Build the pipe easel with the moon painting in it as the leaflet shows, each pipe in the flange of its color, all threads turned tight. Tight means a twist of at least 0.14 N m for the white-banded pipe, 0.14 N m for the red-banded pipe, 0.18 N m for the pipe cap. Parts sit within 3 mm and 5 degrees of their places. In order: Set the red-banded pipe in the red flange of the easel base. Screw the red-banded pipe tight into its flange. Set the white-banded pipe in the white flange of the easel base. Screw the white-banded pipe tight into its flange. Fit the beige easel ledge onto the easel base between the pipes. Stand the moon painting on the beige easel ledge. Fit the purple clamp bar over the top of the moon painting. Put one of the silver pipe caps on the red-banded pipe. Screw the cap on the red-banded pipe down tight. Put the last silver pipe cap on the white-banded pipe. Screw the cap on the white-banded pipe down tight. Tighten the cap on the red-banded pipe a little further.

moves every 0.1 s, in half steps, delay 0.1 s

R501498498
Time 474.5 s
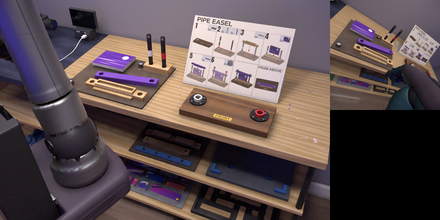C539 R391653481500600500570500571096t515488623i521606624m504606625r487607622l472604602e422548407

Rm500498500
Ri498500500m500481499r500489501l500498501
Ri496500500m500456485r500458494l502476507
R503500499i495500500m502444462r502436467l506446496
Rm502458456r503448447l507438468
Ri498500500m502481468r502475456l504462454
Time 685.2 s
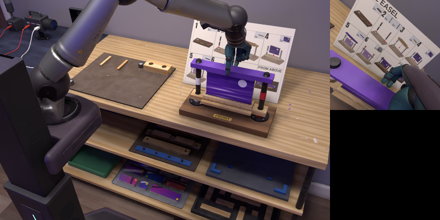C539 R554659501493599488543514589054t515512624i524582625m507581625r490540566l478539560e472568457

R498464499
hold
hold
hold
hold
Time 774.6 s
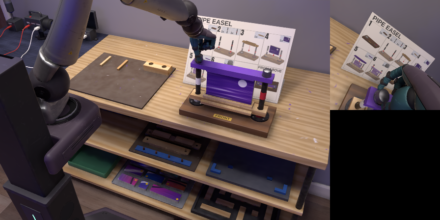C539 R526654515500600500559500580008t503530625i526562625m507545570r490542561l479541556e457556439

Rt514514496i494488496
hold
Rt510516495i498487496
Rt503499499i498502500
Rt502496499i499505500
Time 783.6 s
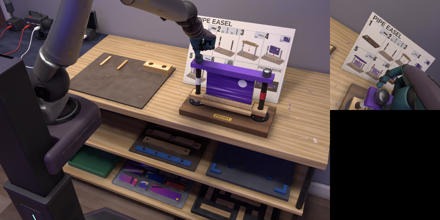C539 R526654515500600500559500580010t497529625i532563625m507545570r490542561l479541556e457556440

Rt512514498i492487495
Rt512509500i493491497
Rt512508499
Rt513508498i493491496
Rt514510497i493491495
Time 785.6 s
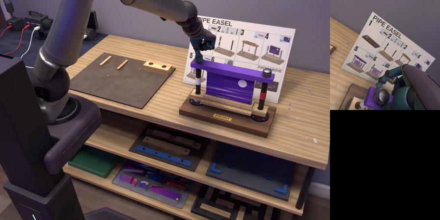C539 R526654515500600500559500580007t497531625i532561625m507545570r490542561l479541556e457556440

Rt513509499i494490497
Ri494491497
Rt513508499i494491496
Rt513509498i493491496
Rt513510497i492491495
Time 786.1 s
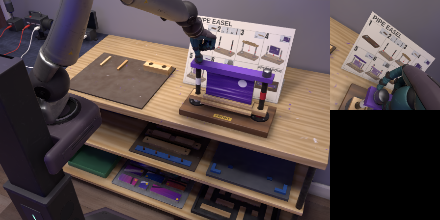C539 R527654515500600500559500580005t502532625i528560625m507545570r490542561l479541556e458556439

Rt514512496i493490495
Rt513513496i493489496
Rt512515495i495488496
Rt511515495
Rt504500499i497501500
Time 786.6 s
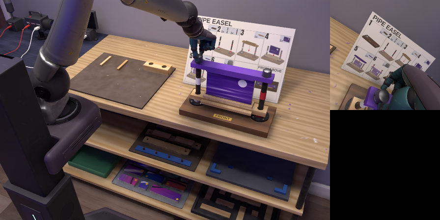C539 R527655515500600500559500580013t512527625i517565625m507545570r490542561l479541556e458556439

Rt502497499i498504500
Rt501496500i499506500
Rt497498500i503504500
Rt490501500i510500500
Rt484506500i515495500
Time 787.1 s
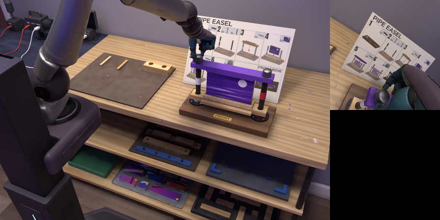C539 R526654515500600500559500580019t515523624i515570625m507545570r490542561l479541556e457556440

Rt484509500i515492500
Rt492509500i508491500
Rt502511500i499489499
Rt510513499i493487497
Rt511514499i492487496
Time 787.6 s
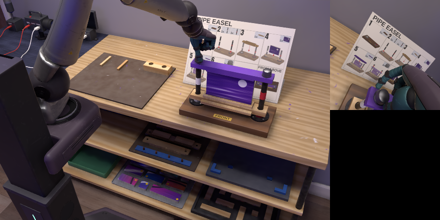C539 R526654515500600500559500580005t498532624i532560625m507545570r490542561l479541556e457556440

Rt513509499i494491496
Rt513508499i494491496
Rt513509498i493491496
Rt513510497i492491496
Rt514511496
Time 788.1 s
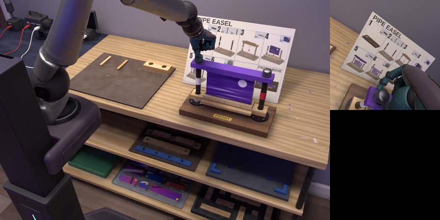C539 R526654515500600500559500580006t502531625i527561625m507545570r490542561l479541556e458556440

Rt513513496i493489495
Rt512514496i494488496
Rt511515496
Ri499487496
Rt503499499i499503500
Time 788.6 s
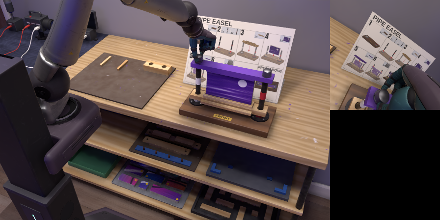C539 R526655515500600500559500580013t514527625i516565625m507545570r490542561l479541556e458556439

Rt501496499i499506500
Rt498496500i500505500
Rt492499500i507502500
R499500497t485503500i513497500
Rt483508500i516493500
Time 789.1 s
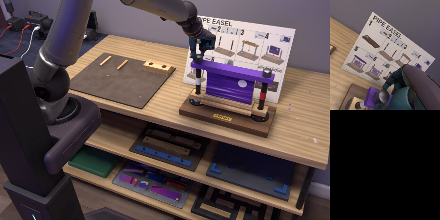C539 R526654515500600500559500580019t514523625i516570625m507545570r490542561l479541556e457556440

Rt488509500i511492500
Rt498511500i503490499
Rt507513499i495487497
Rt511514498i492486495
Rt513508500i494490497
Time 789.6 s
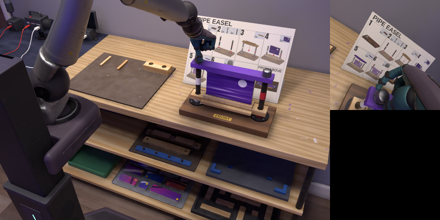C539 R526655515500600500559500580003t499534625i531559625m507545570r490542561l479541556e458556439

Rt513507499i494491496
Ri493491496
Rt513509498i492491496
Rt513510497i492490496
Rt513512496i493490496
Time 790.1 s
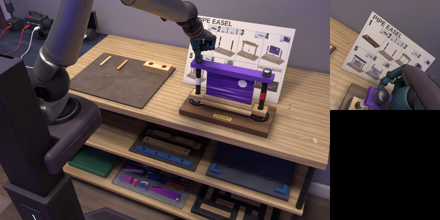C539 R527655515500600500559500580008t503530625i526562625m507545570r490542561l479541556e458556439

Rt513514495i494489495
Rt512515495
Ri498487496
Rt503500499i498502500
Rt502496499i499505500
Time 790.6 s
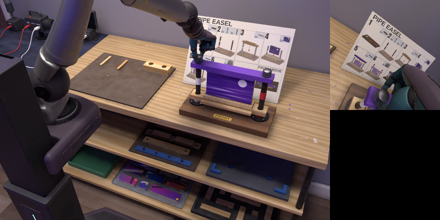C539 R527655514500600500559500580013t515527625i516565625m507545570r490542561l479541556e458556439

Rt500496500i499505500
Rt495498500i504503500
Rt488501500i511499500
Rt483506500i516494500
Rt485509500i514492500
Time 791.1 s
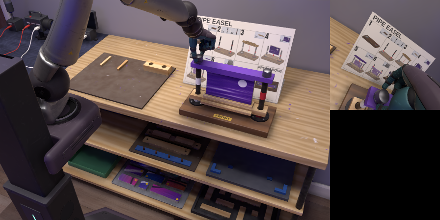C539 R526654515500600500559500580019t511523624i519570625m507545570r490542561l479541556e458556439

Rt493510500i506491500
Rt504512499i497489498
Rt511514499i493486497
Rt513509500i493490497
hold
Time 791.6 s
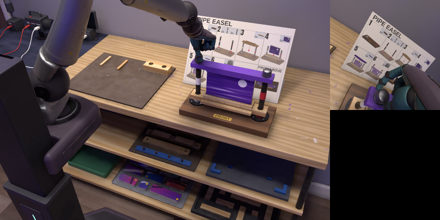C539 R526655515500600500559500580002t499534624i530559625m507545570r490542561l479541556e458556439

Rt513508499i494491496
Rt513509498i494491496
Rt514510497i493490495
Rt514511496i492490495
Rt514512496i493489496
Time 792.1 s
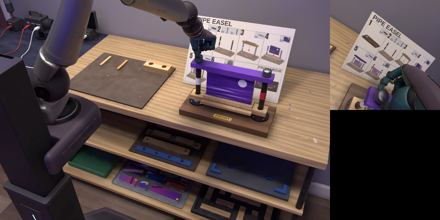C539 R527655515500600500559500580008t504530625i526562625m507545570r490542561l479541556e458556439

Ri494488496
Rt511515495
Rt504500500i497501500
Rt503498499i499504500
Rt501496500i499505500
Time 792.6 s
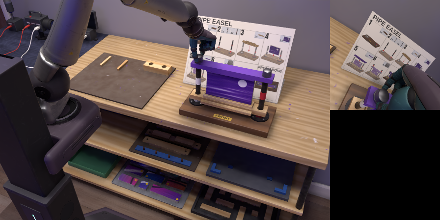C539 R527655514500600500559500580013t515526625i515565625m507545570r490542561l479541556e458556439

Rt498497500i501504500
R498500499t491500500i508501500
Rt484504500i514496500
Rt484508500i516492500
Rt490509499i510491499
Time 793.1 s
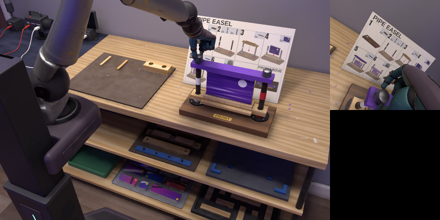C539 R526655515500600500559500580018t507524625i523569626m507545570r490542561l479541556e458556440

Rt500511499i501490498
Rt509514499i494487497
Rt511514499i492487497
Rt513509500i494491498
Rt513508499i494491496
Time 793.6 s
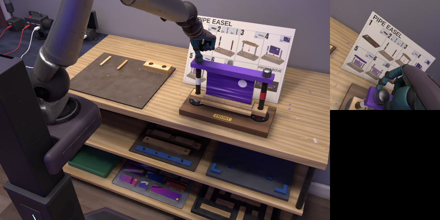C539 R526655515500600500559500580003t499534624i530558625m507545570r490542561l479541556e458556440

Ri493491496
Rt513510497
Rt513511497i492491496
Rt514512496i493490495
Rt513514496i493489496
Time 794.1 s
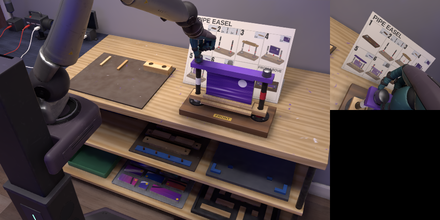C539 R526655515500600500559500580009t505529625i524562626m507545570r490542561l479541556e458556440

Rt512515495
hold
Rt503499499i498502500
Rt501496500i498505500
Rt500496500i499505500
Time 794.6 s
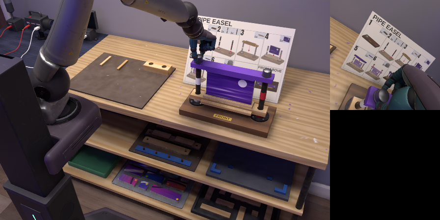C539 R527655515500600500559500580014t515526625i515565625m507545570r490542561l479541556e458556439

Rt494498500i505503500
Rt487502500i513499500
Rt482507500i516494500
Rt487510500i513491500
Rt496511500i504490499
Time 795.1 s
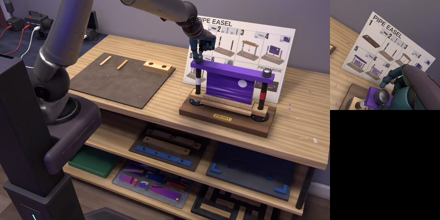C539 R526655515500600500559500580016t503525625i526568626m507545570r490542561l479541556e458556440

Rt506513499i496488497
Rt511514498i492486496
Rt513509499i494490497
Ri494491497
Rt513508499i493491496
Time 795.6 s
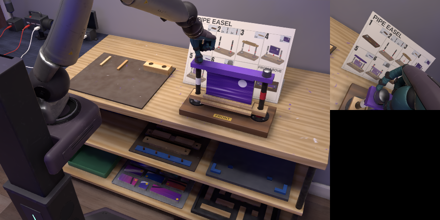C539 R526655515500600500559500580002t499534624i530558625m507545570r490542561l479541556e458556440

Rt513509498i493491496
Rt514511497i493491496
Rt514512496i493490495
Rt513513496i493489496
Rt512515496i494488496
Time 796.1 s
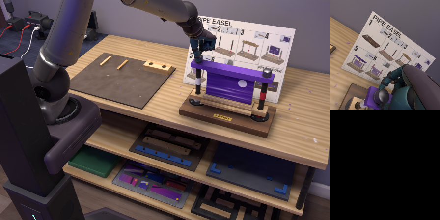C539 R527655515500600500559500580011t507528625i523563625m507545570r490542561l479541556e458556439

Rt510516495
Rt504500499i498502500
Rt502497499i499504500
Rt501496500i499505500
Rt497498500i503504500
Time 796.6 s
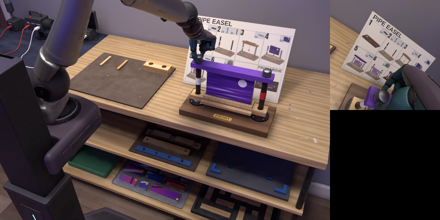C539 R527655515500600500559500580016t516525625i515567625m507545570r490542561l479541556e458556439

Rt489501500i510501500
Rt483505500i515495500
Rt484508500i515492500
Rt492509499i508491499
Rt502512499i499489498
